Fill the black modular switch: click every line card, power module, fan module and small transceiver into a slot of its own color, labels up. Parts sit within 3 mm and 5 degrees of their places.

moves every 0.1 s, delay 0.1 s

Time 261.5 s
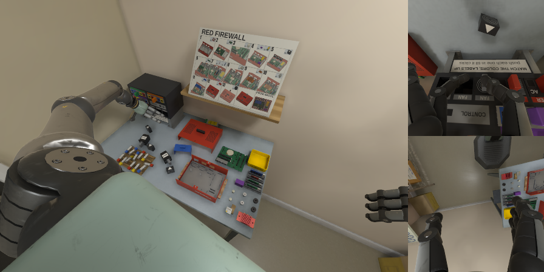C550 R606583262500600500417500555126t500425645i523574647m500574647r477574647e627505192 L416665436528586543416501554020t500517643i523397629m500479646r477398629e407576335

Lt500509504
Lt500510504
Lt500511504
L509497505t500512504
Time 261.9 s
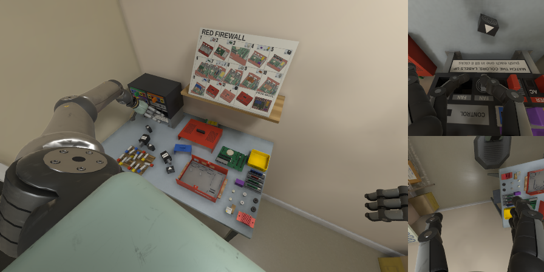C550 R606583262500600500417500555126t500425645i523574647m500574647r477574647e628505193 L416665436528586543415500553019t500516643i523397629m500479646r477398629e408576336

L505497496t500513504
L498499484t500513504
L489500470t500511503e465478475
L483502458500499498500t500502501e465467474
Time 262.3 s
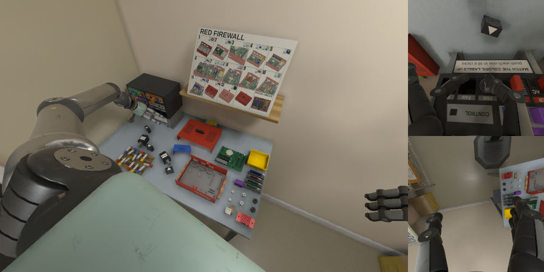C550 R606583262500600499417500555126t500425645i523574647m500574647r477574647e627505191 L415665431529585544416500554030t500527646i523397629m500479646r477398629e400574329

L481503451500498495500t500495498
L483507450499497493500t500493498
L485508453498496493500
L486510456498495493500
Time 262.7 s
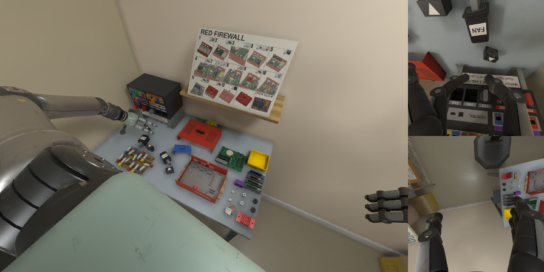C550 R606583262500600500417500555126t500425645i523574647m500574647r477574647e627505191 L407668410533583545414508550027t500524645i523397629m500479646r477398629e388556319

L486510458499495493500
L488511464499496494500
L490513473500498496500
L494516483500499497500
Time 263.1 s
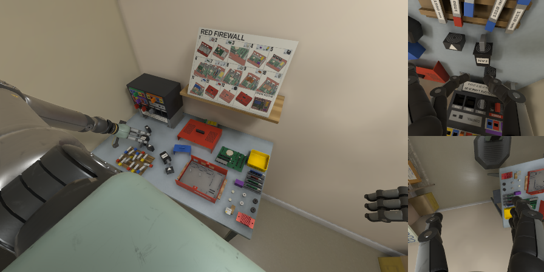C550 R606583262500600499417500555126t500425645i523574647m500574647r477574647e627505191 L402673395537581545412515544026t500523645i523397629m500479646r477398629e386552316

L498518491
L500514497
L500507499
L500501500
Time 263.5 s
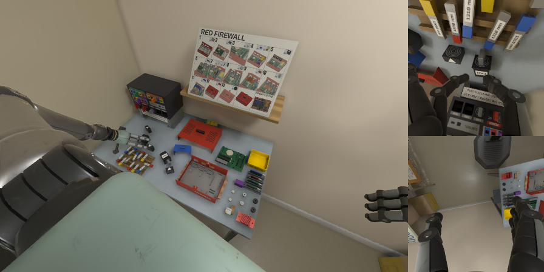C550 R606583262500600499417500555126t500425645i523574647m500574647r477574647e627505191 L401680392538580546412517544026t500523645i523397629m500479646r477398629e386558317

hold
hold
hold
hold
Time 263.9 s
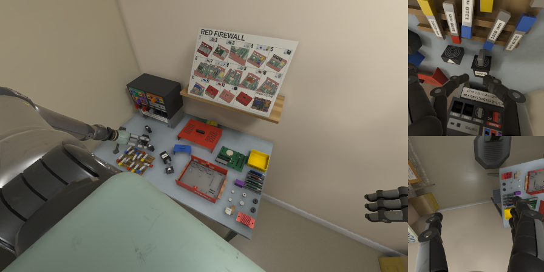C550 R606583262500600499417500555126t500425645i523574647m500574647r477574647e627505191 L401680393538580546412517544026t500523645i523397629m500479646r477398629e386558317

hold
hold
hold
L500499499
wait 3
L500507499500500501500
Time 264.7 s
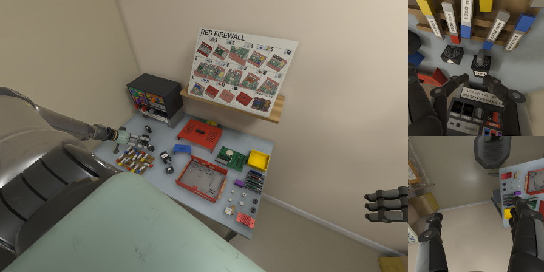C550 R606583262500600499417500555126t500425645i523574647m500574647r477574647e627505191 L401680393538580546412517544026t500523645i523397629m500479646r477398629e386558317

L500514500500501501500
L501517500
L500517500
L500516499
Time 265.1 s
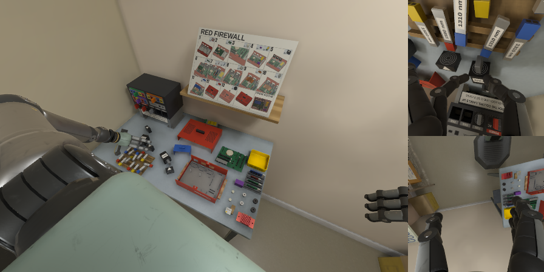C550 R606583262500600499417500555126t500425645i523574647m500574647r477574647e627505191 L400686394538581545412516544024t500521644i523397629m500479646r477398629e387563317

L502518498
L501508501
L500502499
hold
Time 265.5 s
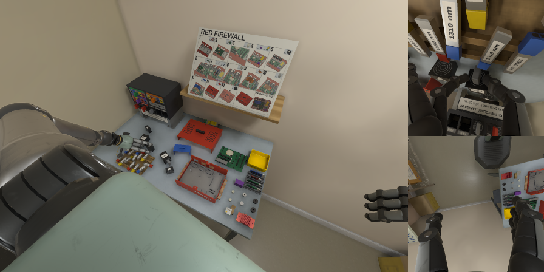C550 R606583262500600499417500555126t500425645i523574647m500574647r477574647e627505191 L401692393538581545412517544025t500522645i523397629m500479646r477398629e388569317

hold
hold
hold
Lt500498500m500501500
Lt500495500m500504500
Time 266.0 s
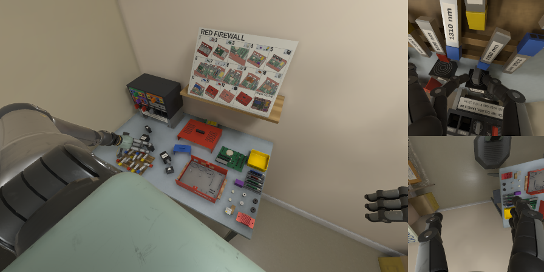C550 R606583262500600499417500555126t500425645i523574647m500574647r477574647e627505191 L400692393538581545412516544025t500522645i523397629m500479646r477398629e388570317

hold
Lt500495500m500504500
Lt500495500m500504500
Lt500495500m500504500
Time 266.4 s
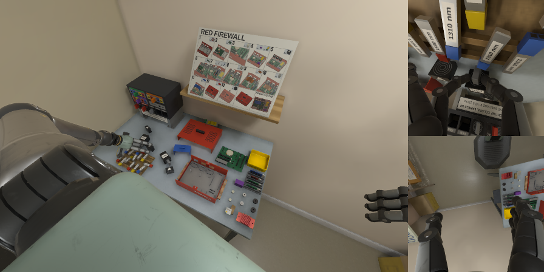C550 R606583262500600499417500555126t500425645i523574647m500574647r477574647e627505191 L401692393538581545412516544017t500518645i523397629m500483646r477398629e388569317

Lt500495500m500504500
Lt500495500m500504500
Lt500496498i500501501m500507497
Lt500487494i500505504m500521490r500504503
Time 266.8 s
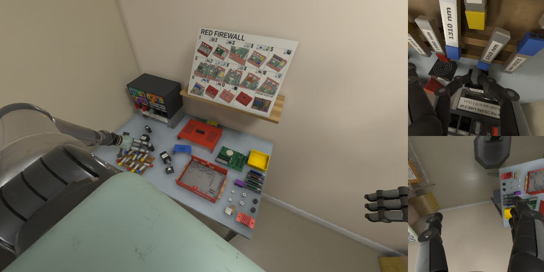C550 R606583262500600499417500555126t500425645i523574647m500574647r477574647e627505191 L400692393538581545412516544010t500513645i523397629m500486647r477398629e388569317

Lt500478488i500506505m500533480r500506505
Lt500476486i500506505m500535478r500506505
Lt500476486i500506505m500535478r500506505
Lt500476487i500506505m500535479r500506505
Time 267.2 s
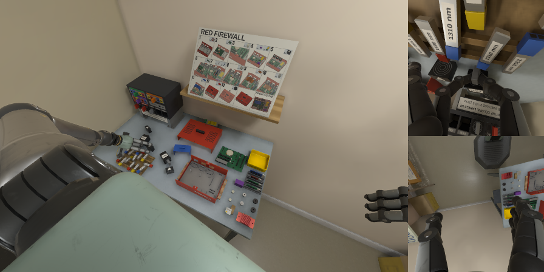C550 R606583262500600499417500555126t500425645i523574647m500574647r477574647e627505191 L401692393538581545412516544006t500512644i523403634m500488645r477403634e388569317

L500496499i500507505r500507505
L500487499i500507504r500507504
L500476498i500507504r500507504
L501465498i500507504r500507504
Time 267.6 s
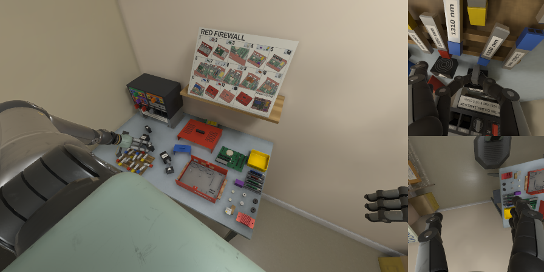C550 R606583262500600499417500555126t500425645i523574647m500574647r477574647e627505191 L401689393538581545412516544006t500511644i523411639m500488645r477411639e388568317

L501457499i500507504r500507504
L502455501i500507504r500507504
L504461504i500506503r500506503
L507473509500501500500
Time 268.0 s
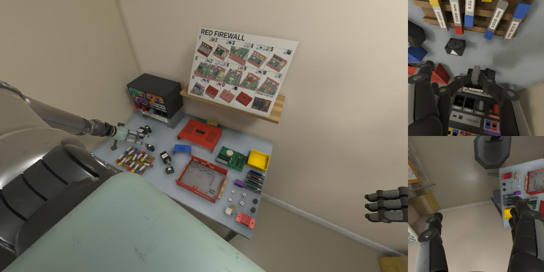C550 R606583262500600499417500555126t500425645i523574647m500574647r477574647e627505191 L401672394537581545412516544006t500511644i523419644m500488645r477419644e386552316

L510485513500502499500
L510493515500502499500
L511495517500502500500
L515495521501503500500
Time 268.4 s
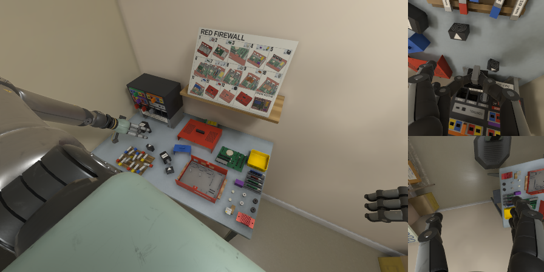C550 R606583262500600499417500555126t500425645i523574647m500574647r477574647e627505191 L406666401539581544413517547006t500511644i523421645m500488645r477422645e386549316

L519494527501503500500
L521494532500503500500
L521494534500502500500
L516497526500501500500
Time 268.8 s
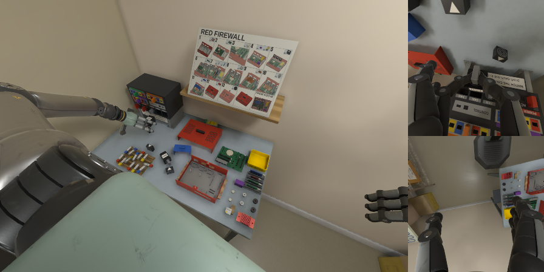C550 R606583262500600499417500555126t500425645i523574647m500574647r477574647e627505191 L413664413541581542415517550006t500511644i523421645m500488645r477422645e387556319

L511498517
L505498508
L502497503501500500500
L501497501
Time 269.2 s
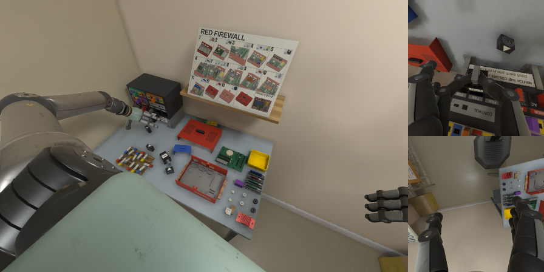C550 R605583262500600499417500555126t500425645i523574647m500574647r477574647e627505190 L417664420541581542416517551006t500511644i523421645m500488645r477422645e391565321

L501498500
hold
hold
hold
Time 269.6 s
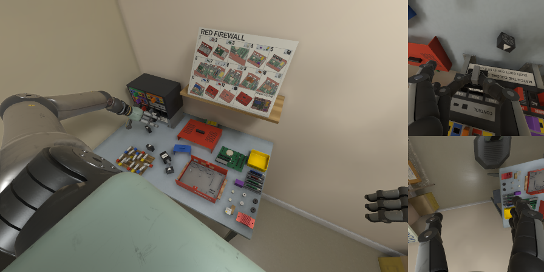C550 R605583262500600499417500555126t500425645i523574647m500574647r477574647e627505191 L417664421541581542416517551006t500511644i523421645m500488645r477422645e391566322

hold
hold
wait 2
L501498497
hold
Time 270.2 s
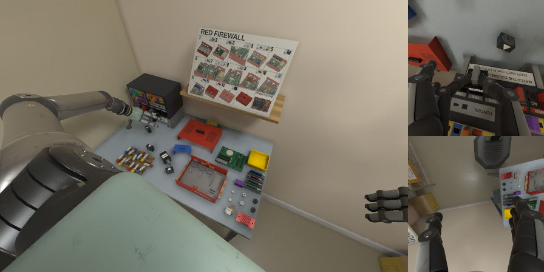C550 R605583262500600499417500555126t500425645i523574647m500574647r477574647e627505191 L417664420541581542416517551006t500511644i523421645m500488645r477422645e391566322

L500498498
hold
hold
L501498500501501500500
L501498502502502500500
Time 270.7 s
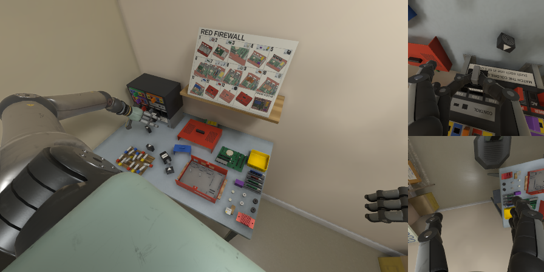C550 R605583262500600499417500555126t500425645i523574647m500574647r477574647e627505191 L417664420541581542416517551006t500511644i523421645m500488645r477422645e391565322

L501498502503503500500
L500499502503503499500
L501499503502502499500
L503498505502501500500
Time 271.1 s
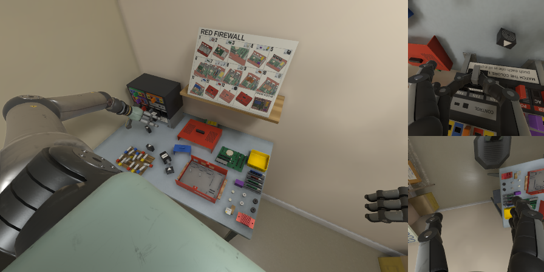C550 R605583262500600499417500555126t500425645i523574647m500574647r477574647e627505191 L417664422544579543418515555006t500511644i523421645m500488645r477422645e392567322

L504498506
L504498506
L505498509
L507498512
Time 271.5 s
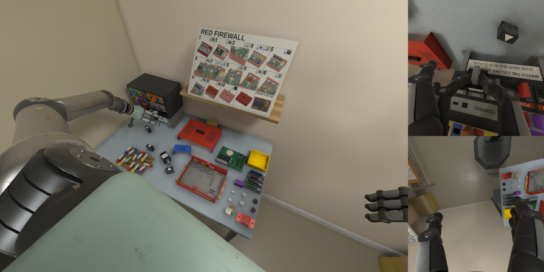C550 R605583262500600499417500555126t500425645i523574647m500574647r477574647e627505191 L419664426544578544418515556006t500511644i523421645m500488645r477422645e395571325

L508499514
L507498514
L505498508
hold
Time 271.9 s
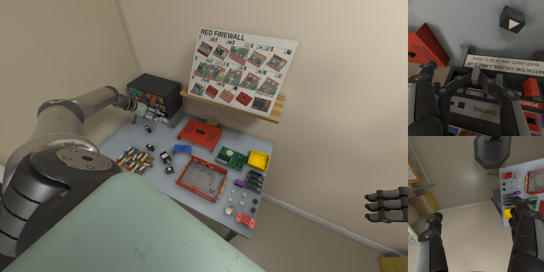C550 R605583262500600499417500555126t500425645i523574647m500574647r477574647e627505191 L422664432544578544418515556006t500511644i523421645m500488645r477422645e400575329

hold
L499497497
hold
Lt500482491i500501500m500528485
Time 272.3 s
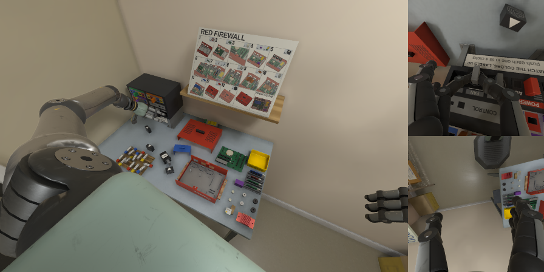C550 R605583262500600499417500555126t500425645i523574647m500574647r477574647e627505191 L422664432544578544418515556006t500511644i523421645m500488645r477422645e401575330

Lt500494497m500510496
Lt500501500i500499500m500500501
Li500499500m500499500
hold
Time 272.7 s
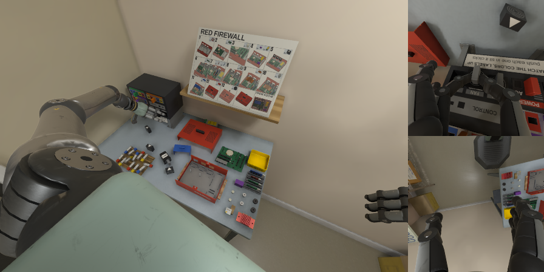C550 R605583262500600499417500555126t500425645i523574647m500574647r477574647e627505191 L422664432544578544418515556009t500513644i523421645m500487646r477422645e401575330

Lt500500499m500500499
Lt500503499m500498499
Lt500508500i500492496m500494500r500492496
Lt500509500i500486492m500493500r500485491
Lt500506501i500483489m500495501r500484490
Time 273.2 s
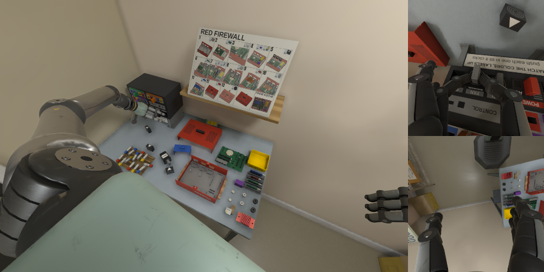C550 R605583262500600499417500555126t500425645i523574647m500574647r477574647e627505191 L422664432544578544418515556018t500517644i523418643m500482646r477418643e401575330

L500499497500500501500i500485489m500499501r500485490
L496499489500500504500i500489492r500489492
L493499480500500507500i500493494
L498499477500500508500r500496496
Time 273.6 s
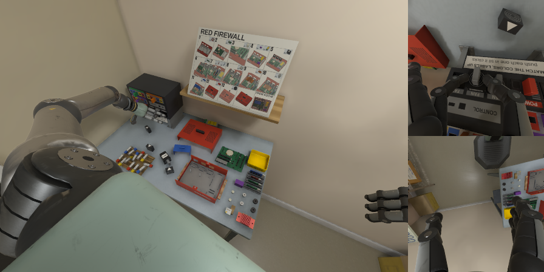C550 R605583262500600499417500555126t500425645i523574647m500574647r477574647e627505190 L420664429541580544418511555025t500522645i523400631m500480647r477401632e399574328

L506499480500500508500i500499499
L512500486500500507500
L513501493500500506500i500497498
L510501501i500496497
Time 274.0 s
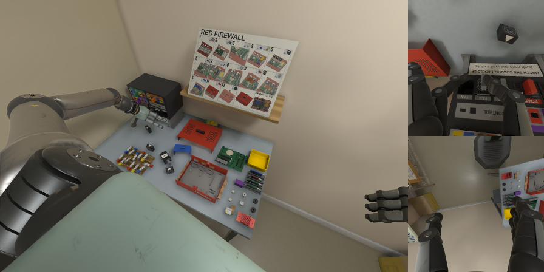C550 R606583262500600499417500555126t500425645i523574647m500574647r477574647e627505191 L423664423531584544417502555025t500522645i523400632m500480647r477398629e393567324

L508499508i500498498
L506498511
L507499512i500499499
L506498511
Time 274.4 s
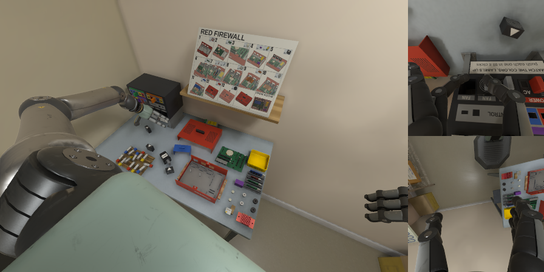C550 R605583262500600499417500555126t500425645i523574647m500574647r477574647e627505191 L426665427530585544417501555024t500522645i523399631m500480647r477398629e395570326

L506498510
L507497512t500502501
L509498513
L510497512t500506502
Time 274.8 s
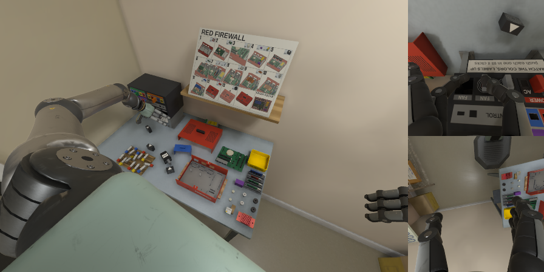C550 R606583262500600500417500555126t500425645i523574647m500574647r477574647e627505192 L427665431529586543416501555020t500517643i523399631m500480647r477398629e400574330

L511497511t500508503
Lt500509504
L511497510503502499500t500511504
Lt500512504
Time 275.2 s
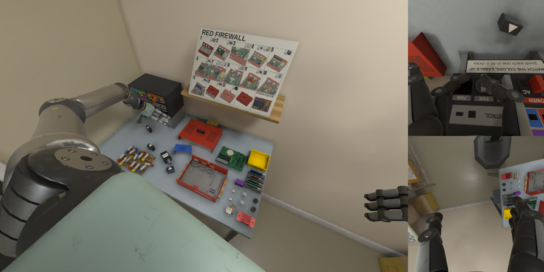C550 R606583262500600500417500555126t500425645i523574647m500574647r477574647e628505193 L427665431528586542416500554019t500516643i523399630m500480647r477398629e402575331

Lt500513505
L510497510t500514505
L506497501t500514505
L501498490t500515504
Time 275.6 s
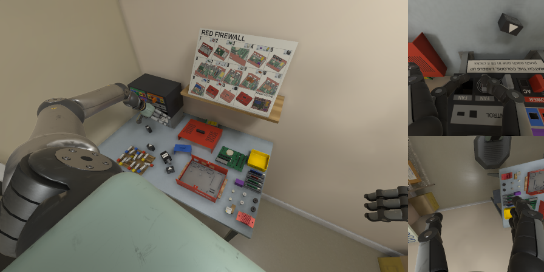C550 R606583262500600500417500555126t500425645i523574647m500574647r477574647e627505193 L427665430528586543416500554023t500520645i523399630m500480647r477398629e400574330

L496500474501499498500t500513503
L494501458500494498500t500508502
L503501448499488497500t500496499
L515502445498482496500t500492498
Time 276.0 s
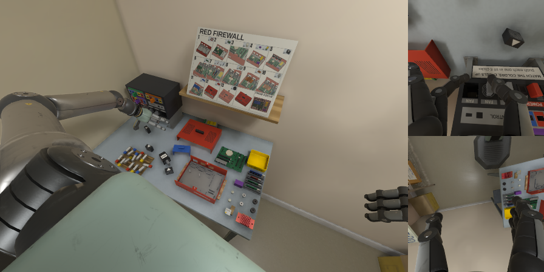C550 R605583261500600499417501555126t500425645i523574647m500574647r477574647e627505190 L426666414526585546411502546034t500531648i523399630m500480647r477398629e389560319

L523504447498479495500t500491498
L525506450498478495500t500494498
L525507452498478495500
L524507452498479495500
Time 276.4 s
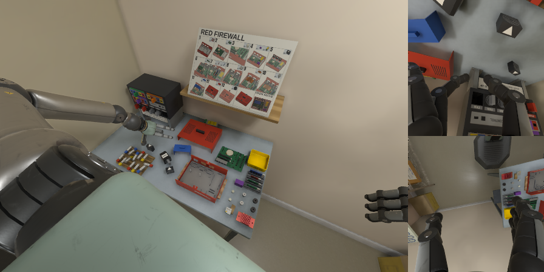C550 R606583262500600499417500555126t500425645i523574647m500574647r477574647e627505192 L435668396517585550402508519026t500523646i523399630m500480647r477398629e387553319

L523506452498479495500
L522506451498478496500
L523506451497478496500
L521506455498480496500
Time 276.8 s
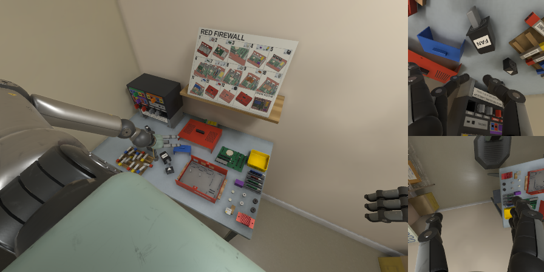C550 R605583262500600499417500555126t500425645i523574647m500574647r477574647e627505191 L446671372505586551403516482025t500522645i523399630m500480647r477398629e387555318

L518509465498484497500
L513513473498488498500
L507517486
L501519494500498500500
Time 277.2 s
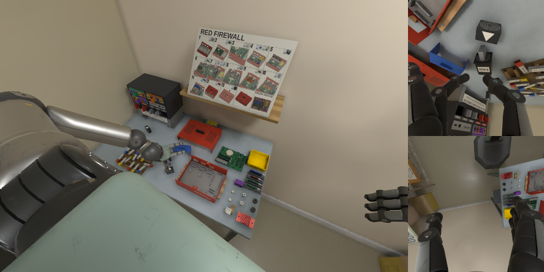C550 R605583262500600499417500555126t500425645i523574647m500574647r477574647e627505191 L451676361499587550408519465025t500522645i523399630m500480647r477398629e388562319

L499513498
hold
hold
L501499499
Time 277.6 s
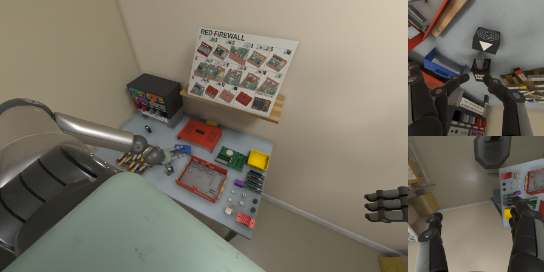C550 R605583262500600499417500555126t500425645i523574647m500574647r477574647e627505191 L451680361499587550408519464025t500522645i523399630m500480647r477398629e389567319

hold
hold
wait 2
L499500499
hold
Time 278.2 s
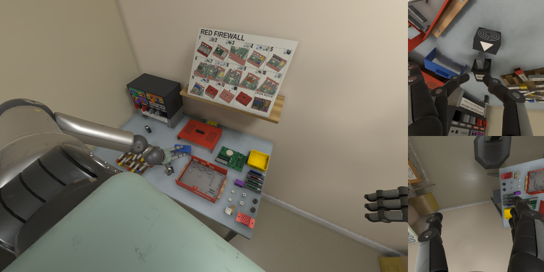C550 R605583262500600499417500555126t500425645i523574647m500574647r477574647e627505191 L452680361499587550408519465025t500522645i523399630m500480647r477398629e389568319

hold
hold
L500506500
L500514500
L499517500
